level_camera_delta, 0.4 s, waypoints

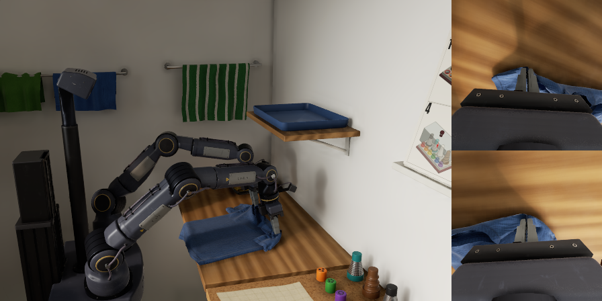R 175 689 1379, 20 98 4, 22 0 -98, 2. L 118 690 1633, 20 98 5, 46 -5 -88, 3. Base. Camera 729, 0 27 96, 100 1 0

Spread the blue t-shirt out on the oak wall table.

R501500500500500500499 L501500500500500500498 B593500499
